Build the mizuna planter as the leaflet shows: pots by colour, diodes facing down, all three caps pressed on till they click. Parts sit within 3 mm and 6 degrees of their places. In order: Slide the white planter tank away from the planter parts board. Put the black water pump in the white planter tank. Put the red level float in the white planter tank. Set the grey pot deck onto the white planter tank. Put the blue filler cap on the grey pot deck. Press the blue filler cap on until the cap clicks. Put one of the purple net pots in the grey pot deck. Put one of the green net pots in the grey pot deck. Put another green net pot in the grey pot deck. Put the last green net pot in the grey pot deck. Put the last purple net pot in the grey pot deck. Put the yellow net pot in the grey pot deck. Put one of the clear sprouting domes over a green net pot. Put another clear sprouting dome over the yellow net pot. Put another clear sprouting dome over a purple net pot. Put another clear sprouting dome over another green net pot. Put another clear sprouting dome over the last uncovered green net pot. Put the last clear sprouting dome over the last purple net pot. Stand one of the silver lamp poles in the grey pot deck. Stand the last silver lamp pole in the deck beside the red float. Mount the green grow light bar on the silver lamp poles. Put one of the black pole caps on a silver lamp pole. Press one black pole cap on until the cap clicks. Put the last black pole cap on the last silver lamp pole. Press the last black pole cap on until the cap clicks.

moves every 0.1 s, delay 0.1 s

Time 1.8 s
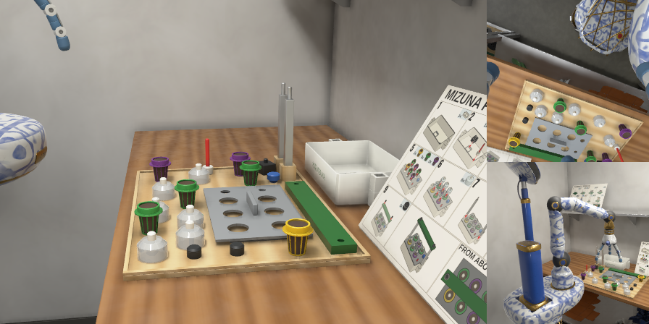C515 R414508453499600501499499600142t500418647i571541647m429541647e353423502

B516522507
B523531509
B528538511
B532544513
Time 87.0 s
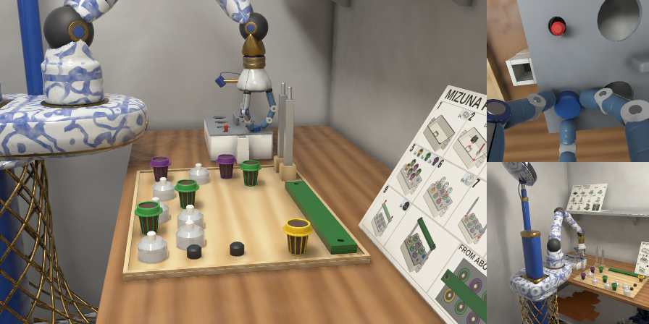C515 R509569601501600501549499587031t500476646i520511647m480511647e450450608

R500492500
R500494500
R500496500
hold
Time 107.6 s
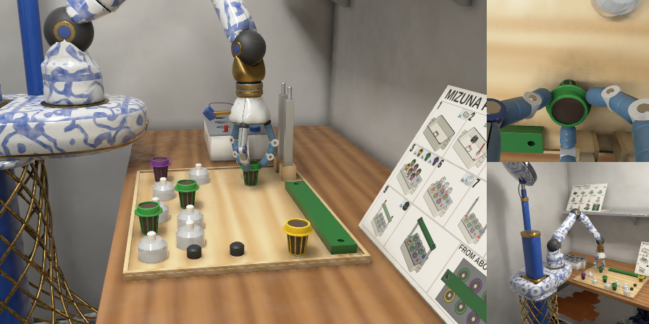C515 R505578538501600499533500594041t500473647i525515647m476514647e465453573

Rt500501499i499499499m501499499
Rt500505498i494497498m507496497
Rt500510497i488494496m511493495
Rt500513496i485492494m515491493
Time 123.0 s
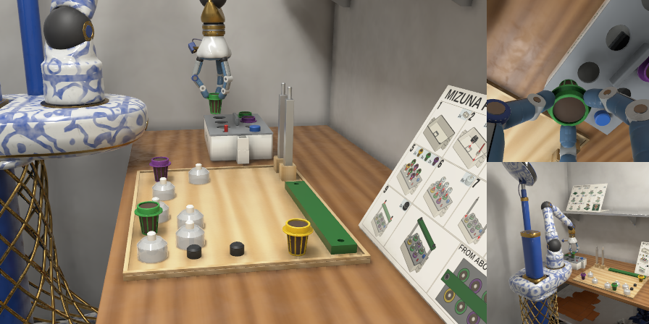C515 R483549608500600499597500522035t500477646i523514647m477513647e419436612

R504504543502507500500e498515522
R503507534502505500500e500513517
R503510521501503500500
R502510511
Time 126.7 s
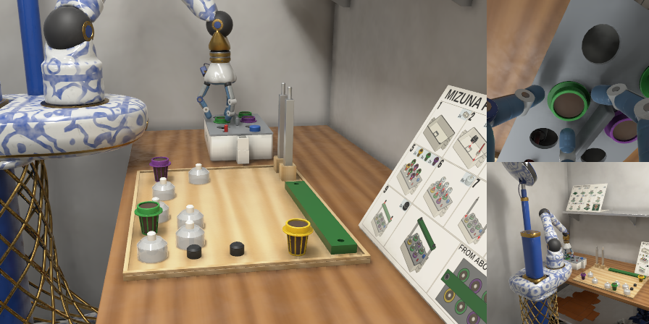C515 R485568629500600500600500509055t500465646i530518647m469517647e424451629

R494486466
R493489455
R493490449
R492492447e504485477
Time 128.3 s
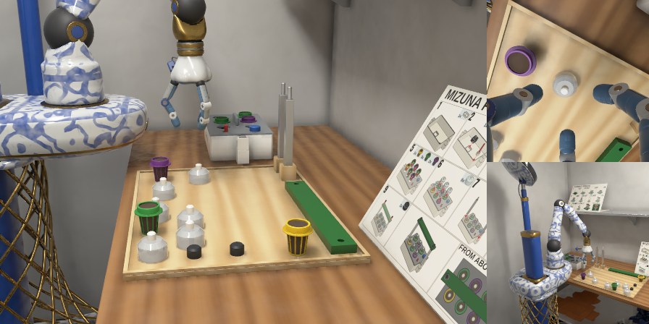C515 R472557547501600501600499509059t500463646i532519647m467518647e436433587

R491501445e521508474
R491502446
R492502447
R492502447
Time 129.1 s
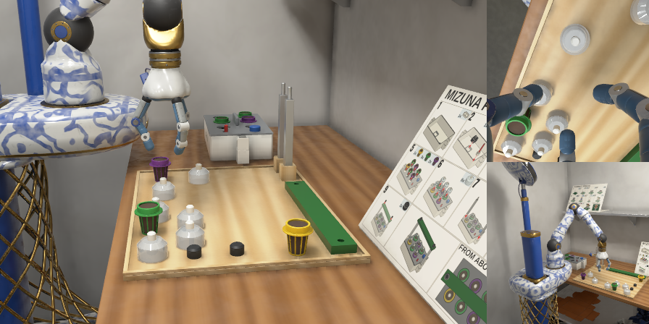C515 R465559501500600501600500509059t500463646i532519647m467518647e452442560

R492508448
R492510453
R493512460
R496513471
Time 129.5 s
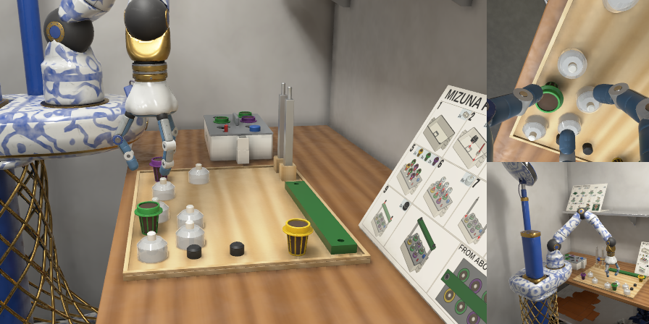C515 R462562482500600501600500509059t500463646i532519647m467518647e456451544

R498513482
R499508492
hold
hold
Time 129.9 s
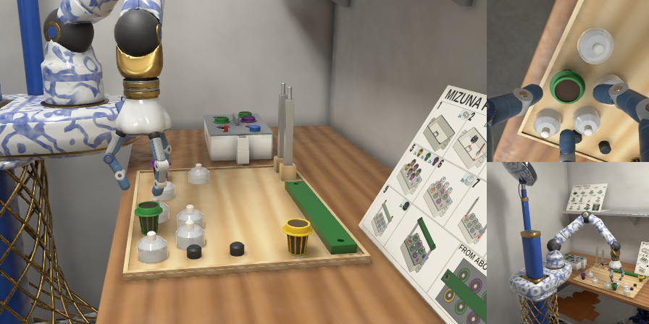C515 R460568471500600501600500509059t500463646i532519647m467518647e457456535

hold
R500508501
R500516501499500500500e506508498
R500519501
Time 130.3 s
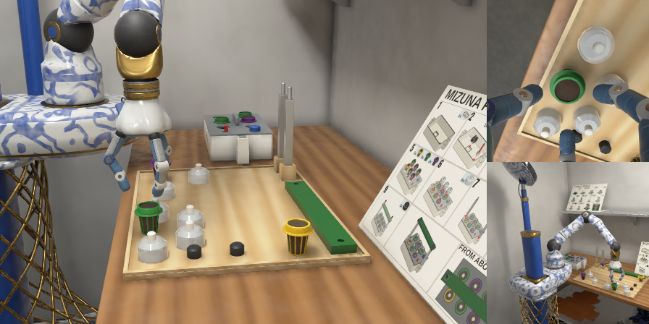C515 R460569471501600500600499509059t500463646i532519647m467518647e458457535

R500518501
R499515500
R500511500
R500505500
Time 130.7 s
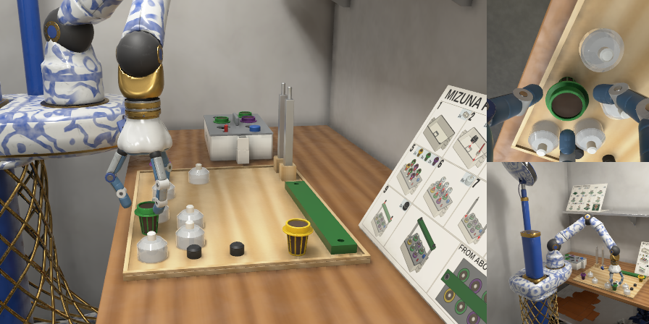C515 R460577471500600499600500509059t500463646i532519647m467518647e460461533

hold
hold
hold
Rt500504500i495497500m505498500
hold
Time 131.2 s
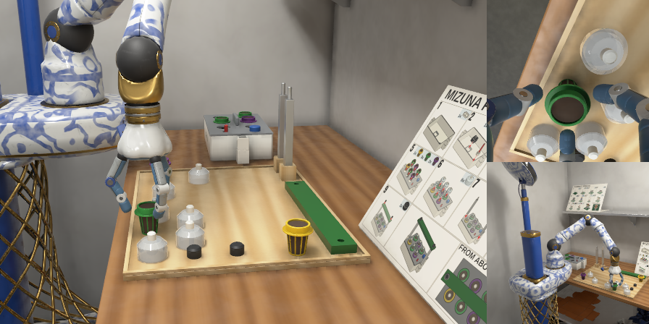C515 R460578471501600499600499509059t500463646i532519647m467518647e460461532

Rt500504500m505497500
Rt500504501i495497500m505497500
Rt500504501i495497500m505497500
Rt500505500m505497500
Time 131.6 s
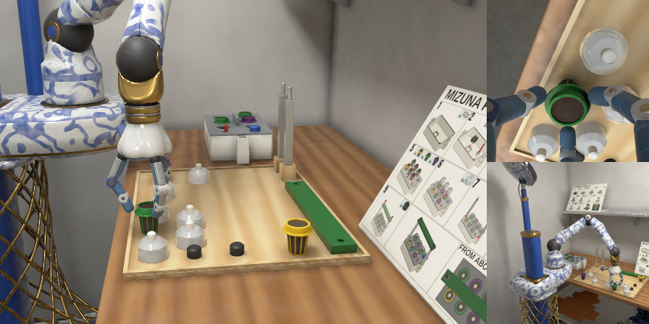C515 R460578471501600499600499509048t500467647i527516647m473516647e460461532

Rt500506500i495497500m505497500
Rt500502500i499499500m506497500
Rm506497499
Rt500502499i498498499m503499499
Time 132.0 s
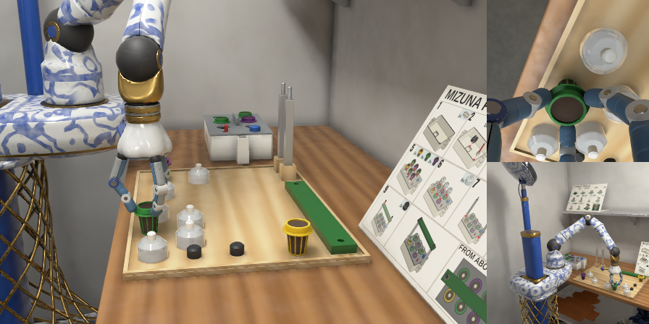C515 R460578471501600499600499509038t500472647i523514647m477513647e460461533

Rt500507498i492496497m507496497
Rt500511496i487493495m512493494
Rt500513495i484491493m515491492
hold
hold
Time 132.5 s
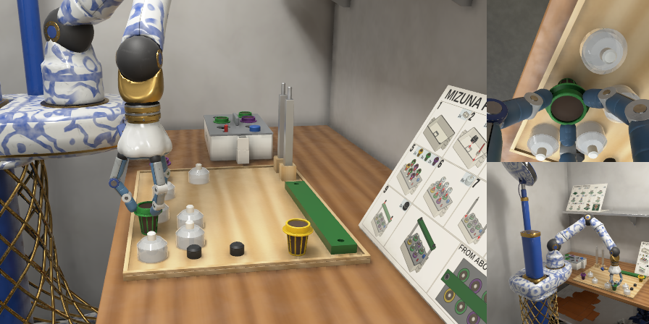C515 R460578471501600499600499509036t500474647i523513647m479513647e460461533

Rt500511496m515491493
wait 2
R500493501
R500484502
R502474507500499500500
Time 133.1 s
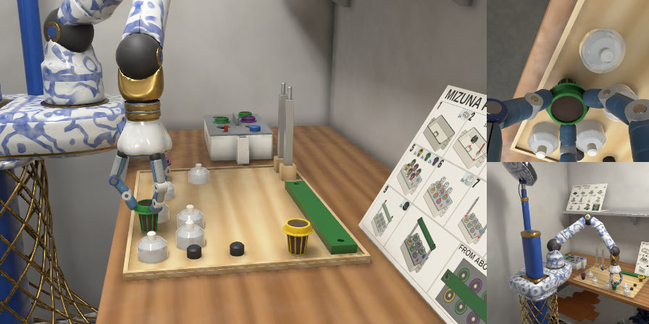C515 R460576471501600499600499509035t500474646i523513647m479513647e459461533

R505468515
R509467528500498500500e495476534
R512468538
R515472545500498501500
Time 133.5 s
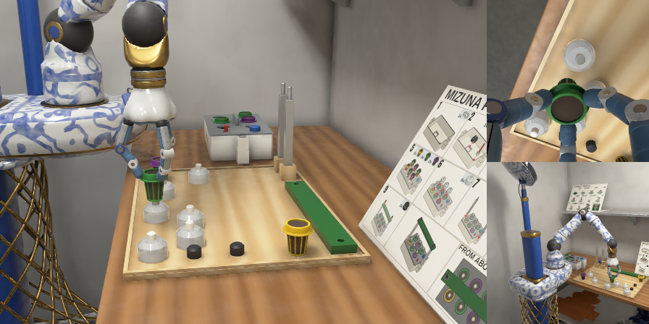C515 R463563480501600499599499511035t500474646i523513647m479513647e457452543

R516477548501498501500
R517482550501497501500
R517485551501497500500e486483540
R518487553501497500500
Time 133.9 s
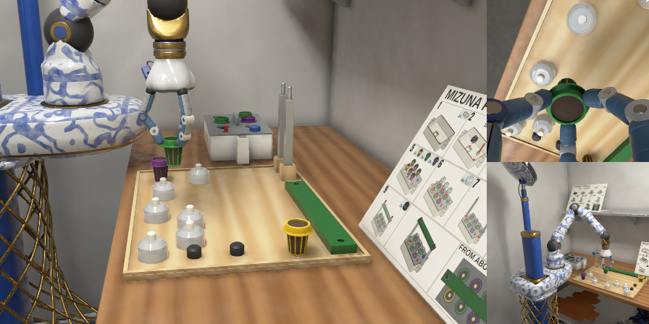C515 R469553500501600498599499515035t500474646i523513647m479513647e451441560

R518489553501497501500i484492493
R518490552501497501500
R518491552501497500500
R517493553501497500500e484494528
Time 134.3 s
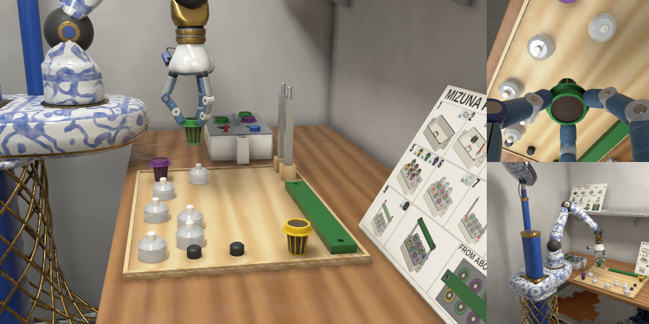C515 R477548523501600498598500519035t500474646i523513647m479513647e444435576

R517494553501497501500m516492492
R518495553501497501500
R518496552501497500500
R517497552501497500500
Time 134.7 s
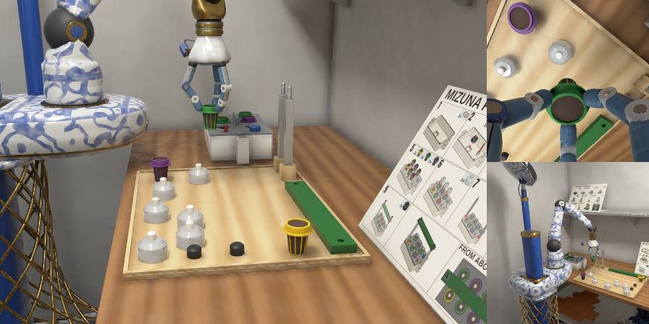C515 R484546545500600499597501523035t500474646i523513647m479513647e437433587

R518497553501497500500e492503523
R518498553501496500500e494505524
R518499553e496506523
R517500553501497500500i483493493e497508522
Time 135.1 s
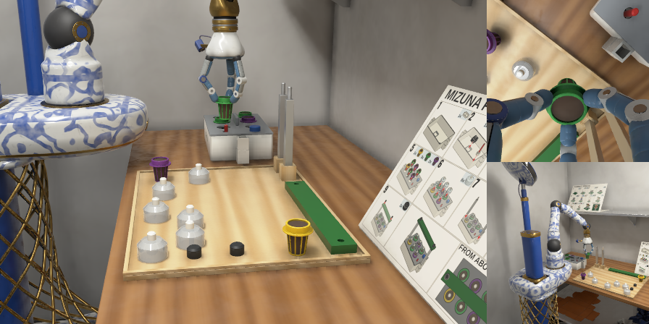C515 R492545568500600498596501528035t500474646i523513647m479513647e433434597

R518502553501497499500
R518503553501497499500
R518504552501497500500
R517507552
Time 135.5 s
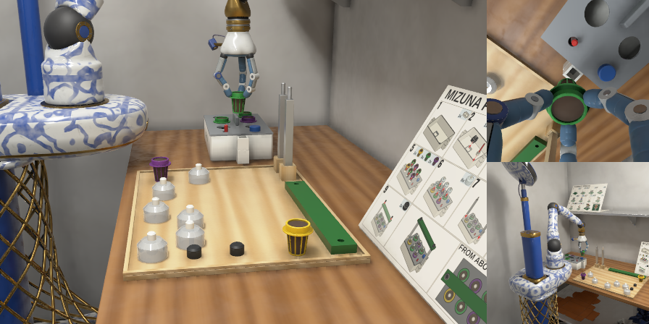C515 R500546591500600499595501532035t500474646i523514647m479513647e433439607

R517509549501498500500e506518524
R514510542
R511512532501498499500
R508512520501499499500
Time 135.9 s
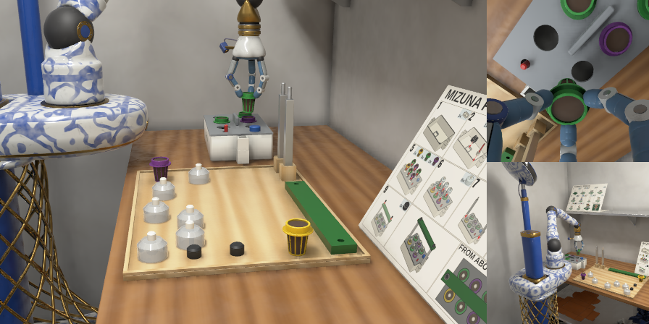C515 R506550611499600499594501534035t500474646i523514647m479513647e435446617

R505511511
R502507505
hold
hold
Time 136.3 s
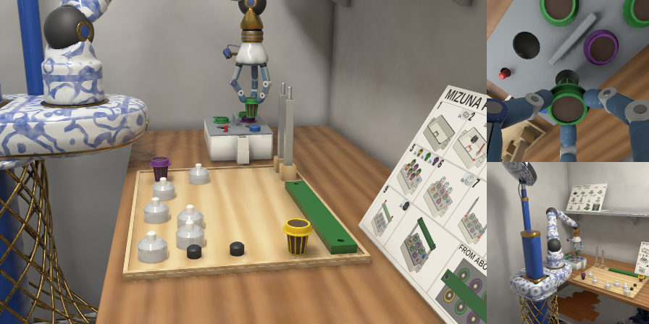C515 R508554615500600499594501535035t500474646i523514647m479513647e438450620

hold
R500505499499500499500
R500511498498500499500
R500516499497500500500t500510497m516493493
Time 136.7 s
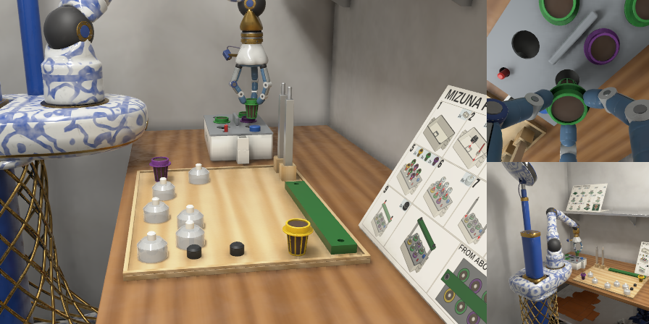C515 R508556615501600498594500535035t500474646i523514647m479513647e438450620

R500518499
R500518500
R500518500
R500516500500500499500
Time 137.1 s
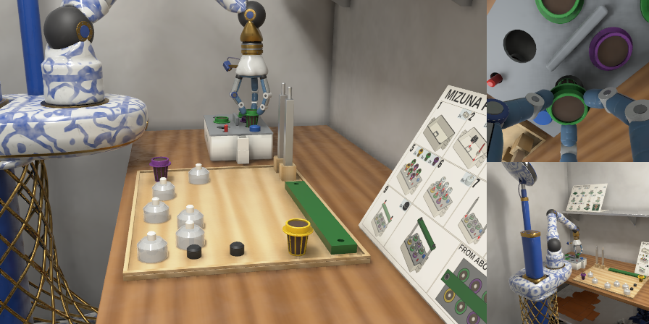C515 R508563614500600496594501535035t500475647i523514647m479514647e440454622

R500514500t500505498i487495495m512494495
R500511499e503507505
R500508500i486495495m513493494
R500506500
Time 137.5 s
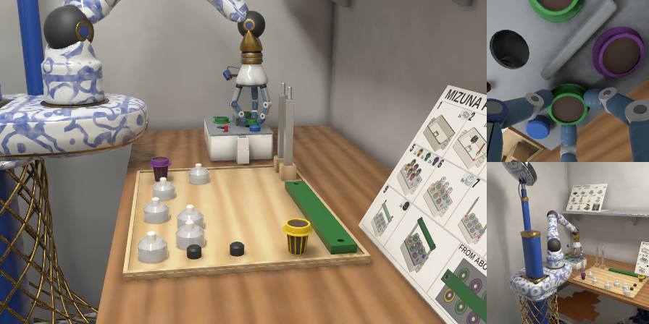C515 R508569614501600496594501535036t500474647i523514647m479513647e442457624

R500505500
hold
hold
Rt500505498i490496496m511496495
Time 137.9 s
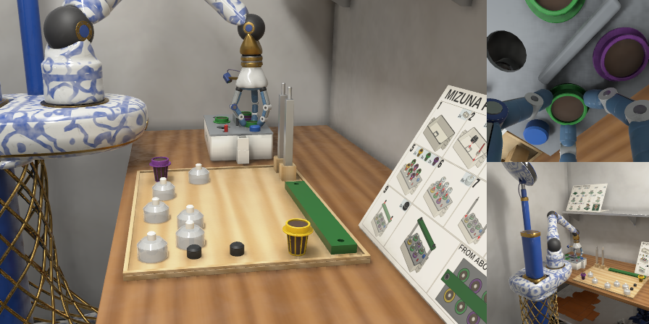C515 R508571615501600496594500535036t500474647i522514647m478513647e443458625

R500499500t500502500i496499499m504499499
Rt500499500i501500500m499500500
R500498500t500498500i501501500m499501500
R500498500t500498500i502501500m498501500
R500497500t500498500i502501500m498501500
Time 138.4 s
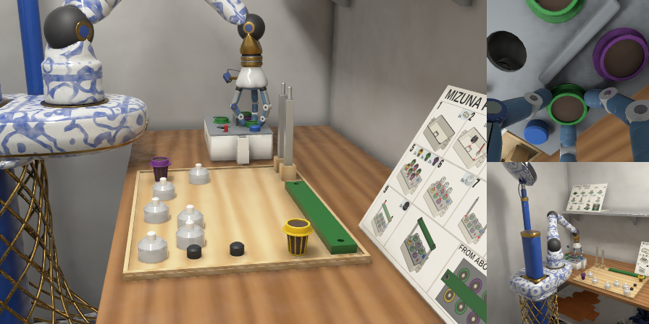C515 R508570615501600496594500535038t500473647i523515647m477513647e443458624

R500496500t500495500i505502500m494503500
R500496500t500493500i507503500m492504500
hold
hold
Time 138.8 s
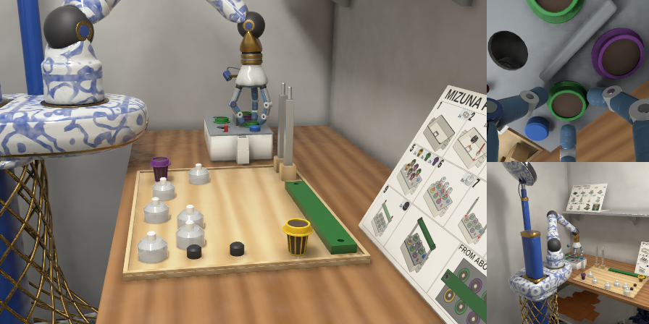C515 R508569615501600496594500535048t500468647i527516647m473516647e442457624

Rm499501500
hold
R499498499t500498500i502501500m499501500
R498491499
R495483498
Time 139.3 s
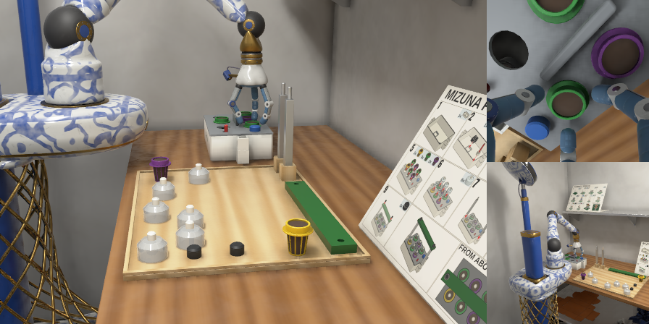C515 R508569615501600496594500535056t500464647i531518647m469518647e442457624

R484477494
R472476489501500501500
R460480484e471471485
R453487481502500501500e468470482
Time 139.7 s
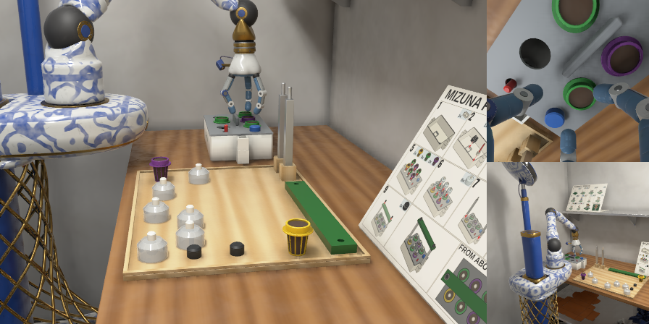C515 R501560612501600497594500535059t500463647i532519647m468519647e435449621

R449496480
R451504480501500501500
R462514484
R476520490500500501500
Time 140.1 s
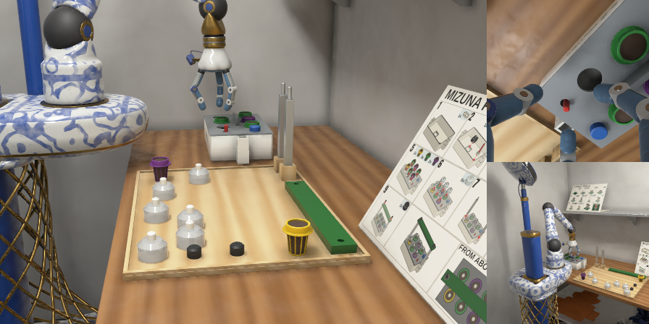C515 R481557604501600500594499535059t500463647i533519647m468519647e423437612

R489515495
hold
R499500500
hold
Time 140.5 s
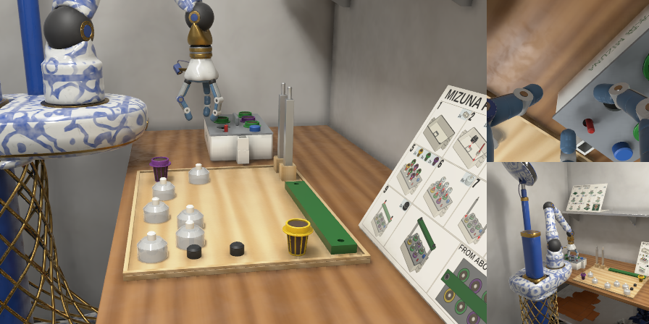C515 R474563601501600500594499535059t500463647i533519647m468519647e424436610

hold
B498496500
B494490500
B490482500
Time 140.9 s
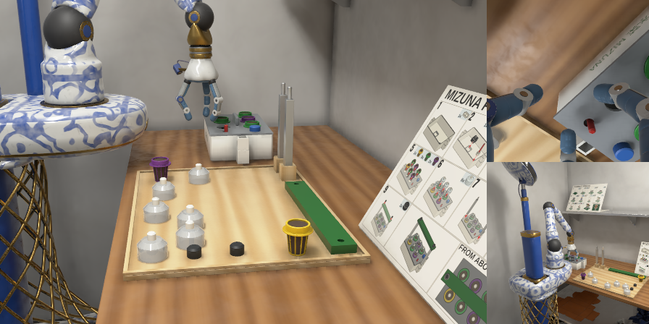C515 R474563600500600499594500535059t500463647i533519647m468519647e424437610

B486474500
B483468501
B480463501
B478459500
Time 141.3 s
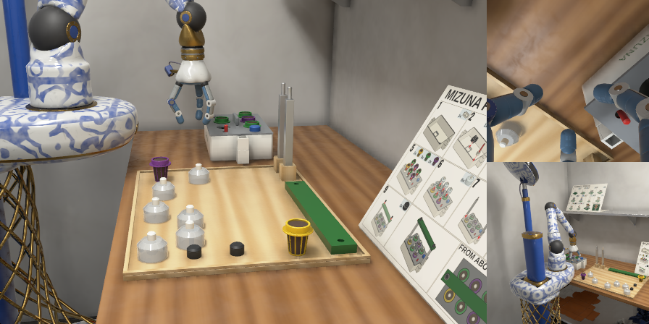C515 R469563588500600500594500535059t500463647i533519647m468519647e419437599

B476457500
B476456500
B476456500
B477458501
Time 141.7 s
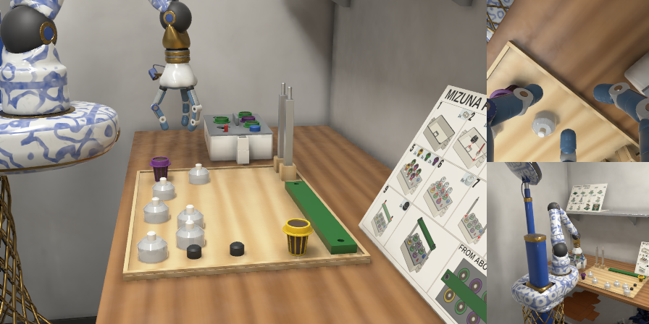C515 R462563568501600500594500535059t500463647i533519647m468519647e412437580

B479461501
B481465500
B484471500
B488479500
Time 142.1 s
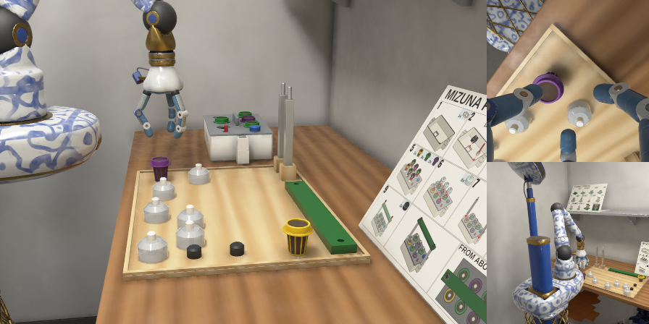C515 R455563551500600500594500535059t500463647i533519647m468519647e406437562

B492486500
hold
hold
hold
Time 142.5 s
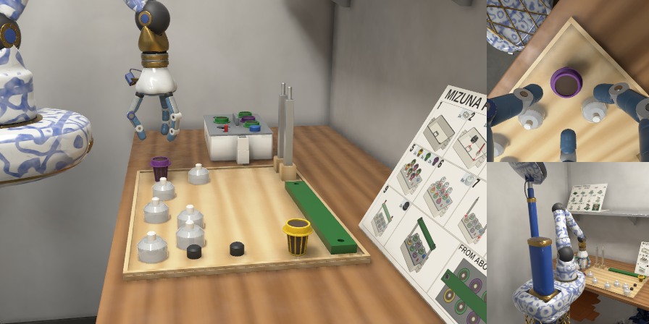C515 R453563545501600500594500535059t500463647i533519647m468519647e403437555

hold
hold
R500504499
R500508498
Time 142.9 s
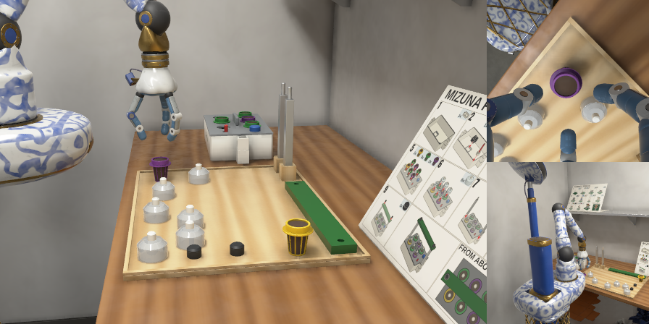C515 R453563546501600500594500535059t500463647i533519647m468519647e403437555

R500511497
R500511497
R500507499
hold
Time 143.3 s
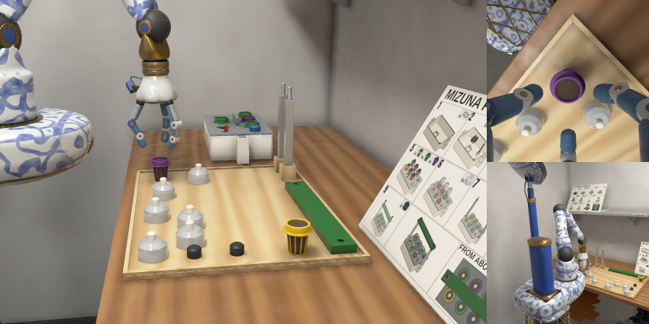C515 R453568545500600499594500535059t500463647i533519647m468519647e407438556

hold
hold
R500500499
hold
R499504500
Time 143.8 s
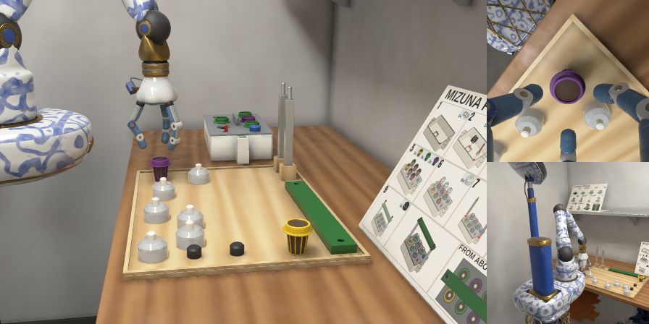C515 R453568545500600500594500535059t500463647i533519647m468519647e407439556

R499512500
R500517500501500500500
R500519500
R500517499
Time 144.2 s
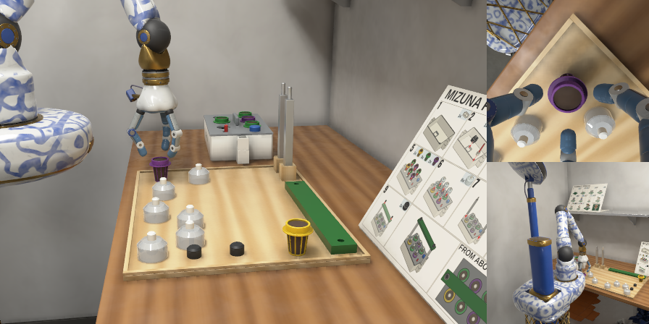C515 R453573545500600500594500535059t500463647i533519647m468519647e411441556

R500512499
R500507500
hold
R500500500
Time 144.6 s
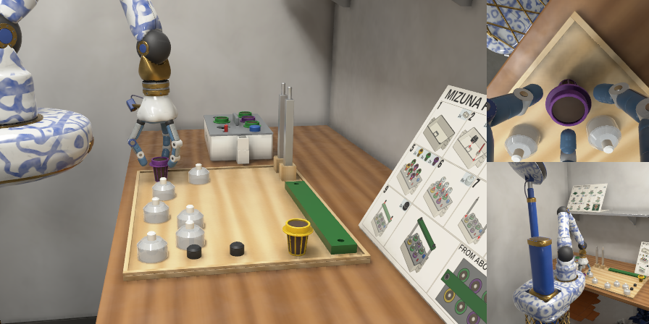C515 R453578545500600500594500535059t500463647i533519647m468519647e416444557

hold
hold
R500500500
hold
R500500499
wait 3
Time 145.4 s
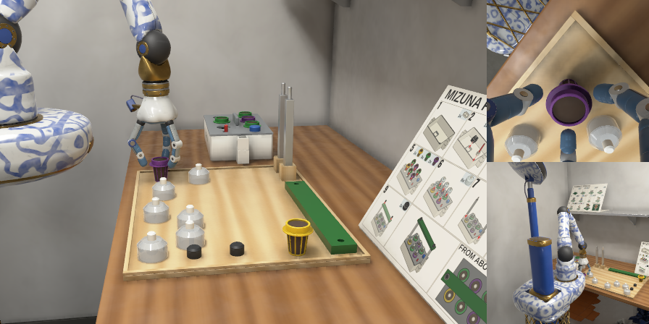C515 R453578545500600501594499535059t500463647i533519647m468519647e416444556

Rt500506500i495497500m505496500
hold
Rm505497500
Rt500506500i495497500m506497500
Rt500506500i495497500m506497500
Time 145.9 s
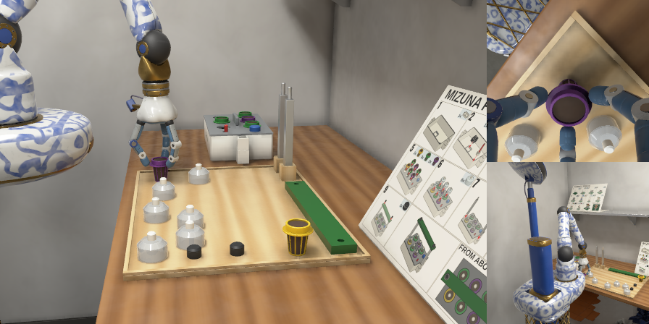C515 R453578545500600501594499535047t500469647i528516647m473515647e416444556

Ri495497500
Rt500502499i496498498m504498498
Rt500506497i492495496m508495496
hold
Rt500506498i493495498m508495497
Rt500506499i492495498m508496498
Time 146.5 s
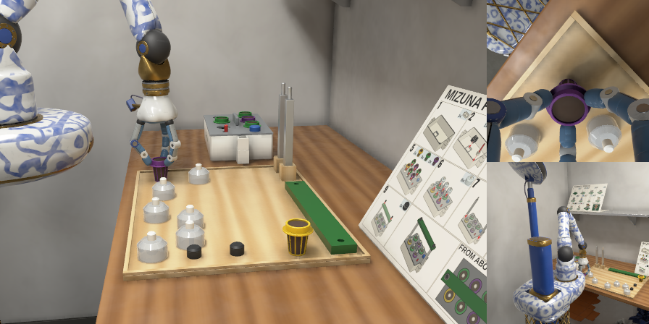C515 R453578545501600501594499535037t500474646i524514646m478513646e416443556

Rt500507498i491495497m509495497
Rt500508498i489494496m510494496
R500498500t500508497i488494495m511493495
R500491500t500509497i487493495m512493495
R502483504t500510496i486492494m514492494
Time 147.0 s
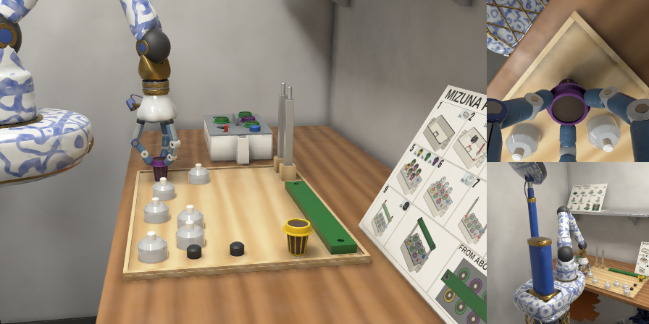C515 R453577545501600501594499535036t500474646i524514646m478513646e416443556

R505478512500501500500e479494508
R511476523
R517475533500501500500
R520475538500501500500
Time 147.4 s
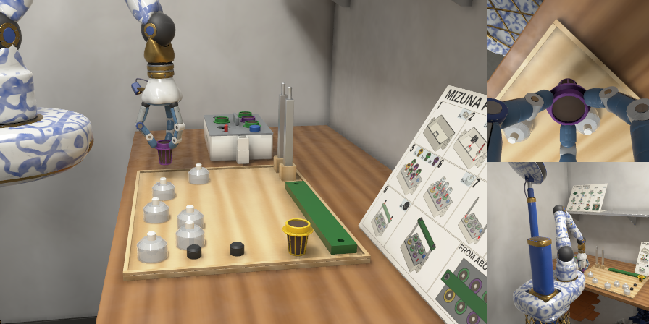C515 R457568552501600501594499534036t500475646i524513646m478513646e408441559

R521477541500502500500
R522479543500502500500
R523482544500502500500e497515519
R523483545500502500500t500509497i485493494
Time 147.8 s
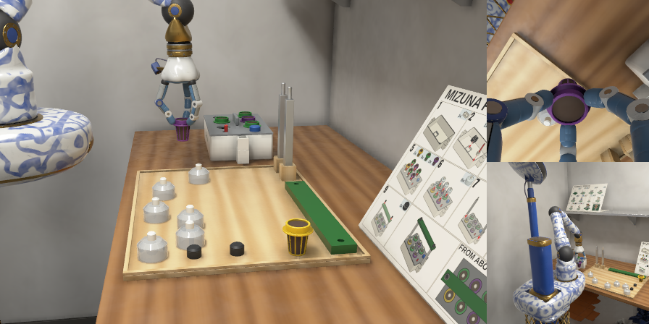C515 R466558569500600500595500532036t500475646i524513646m478513646e403443565

R523485545500502500500
R523487545
R524489545501502500500
R523491545
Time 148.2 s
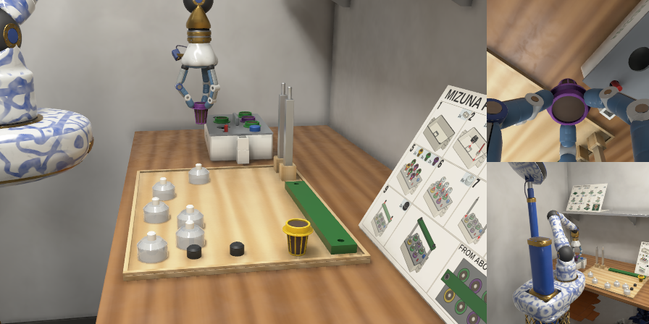C515 R476552589500600499596500529036t500475646i523514646m478513646e404451572

R523494545501502500500e516527515
R521499541e517529514
R518505533
R513509522501500499500
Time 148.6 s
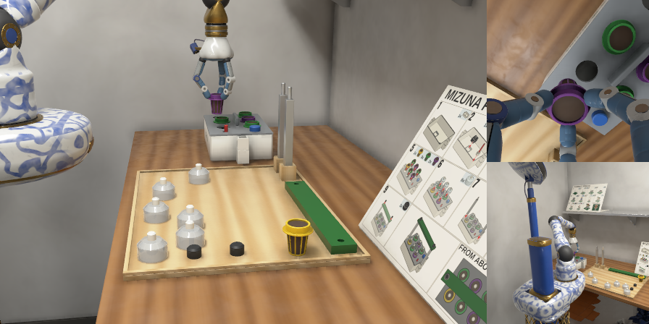C515 R485550607499600499596501527036t500475646i523514646m478513646e411462579

R508511513
R503510506
hold
hold
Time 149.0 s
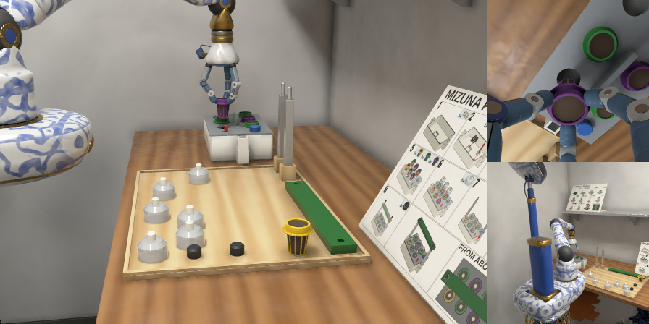C515 R487555612500600499596500527036t500475646i523514646m478513646e416469581

hold
Ri484494494m514493494
R501503500
R502509499
R502514499501500500500
